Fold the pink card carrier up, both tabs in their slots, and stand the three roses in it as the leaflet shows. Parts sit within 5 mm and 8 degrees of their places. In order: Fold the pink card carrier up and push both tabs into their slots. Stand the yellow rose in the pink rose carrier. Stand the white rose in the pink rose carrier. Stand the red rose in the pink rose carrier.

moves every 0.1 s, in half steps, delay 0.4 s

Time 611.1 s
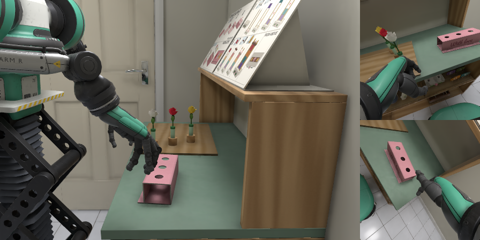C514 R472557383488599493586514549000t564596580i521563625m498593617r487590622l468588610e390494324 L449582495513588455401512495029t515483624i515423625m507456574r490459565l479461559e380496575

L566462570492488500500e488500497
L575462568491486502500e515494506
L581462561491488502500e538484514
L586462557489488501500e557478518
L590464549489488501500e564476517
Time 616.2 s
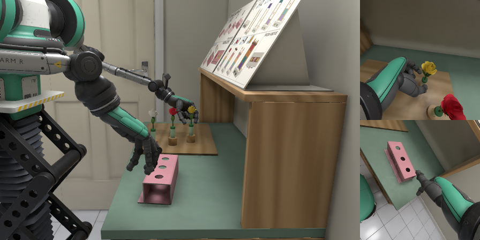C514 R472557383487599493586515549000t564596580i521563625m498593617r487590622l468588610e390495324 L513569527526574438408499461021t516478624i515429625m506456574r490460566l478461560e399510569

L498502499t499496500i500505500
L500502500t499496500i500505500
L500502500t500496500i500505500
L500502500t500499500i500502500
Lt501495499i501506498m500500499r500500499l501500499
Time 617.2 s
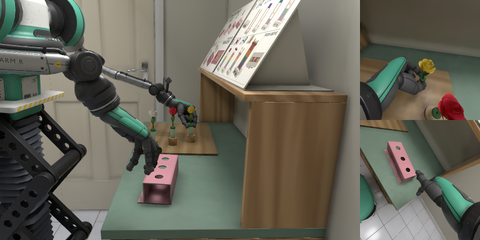C514 R472557383487599493586515549000t564596580i521563625m498593617r487590622l468588610e390495324 L514572526526574438408500461008t515471625i515440626m506456574r490460566l478461560e400513567

L500476500i502514495m500500497r500500497l500500498
L499462502t501486496m500500497r500500497l500500498
L499454502
L502450501m500500497r500499498l500499498
L500458500
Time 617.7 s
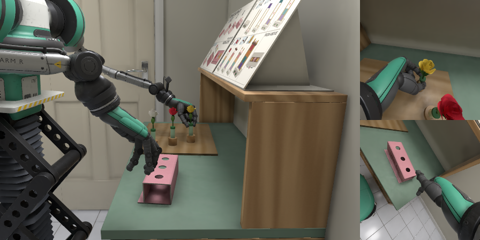C514 R472557383487599493586515549000t564596580i521563625m498593617r487590622l468588610e390495324 L514570526526574438408499461006t515470624i517441625m507456569r490460561l479461555e400513567

L500474500
Lm500499498r499499499l500499499
hold
hold
L509482488500502500500m500500499r500499499l500499499
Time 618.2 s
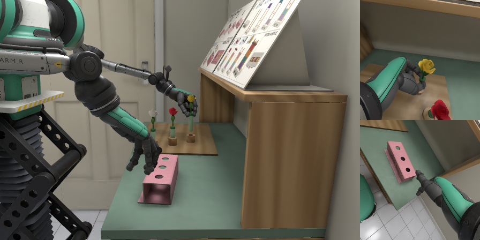C514 R472557383487599493586515549000t564596580i521563625m498593617r487590622l468588610e390495324 L514559526526574439408500461007t515470624i516441625m507456565r490459558l479460552e399507571

L520466472500504500500
L520460443
L510464418500504500500
L499472404
L490480400501504498500
L484486398
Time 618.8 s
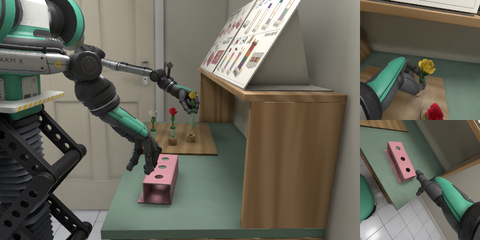C514 R472557383487599493586515549000t564596580i521563625m498593617r487590622l468588610e390495324 L516555523525574438407499462007t515470624i516441625m507455563r490458556l478458551e401507570

L480492399
L475496400498502499500
L474498399
L471500401500502500500e516538450
L471500401500504500500
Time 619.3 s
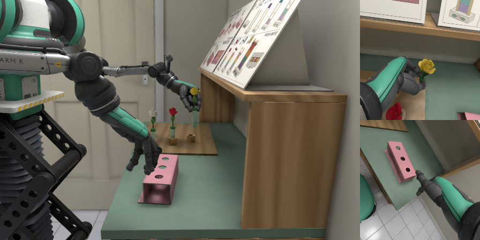C514 R472557383487599493586515549000t564596580i521563625m498593617r487590622l468588610e390495324 L515549499523575438406500465007t515470624i516441625m507455563r490458556l478458551e406520562

L469502402
L467506402
L467506402500502500500
L466508404
L466508404500502500500e507526436
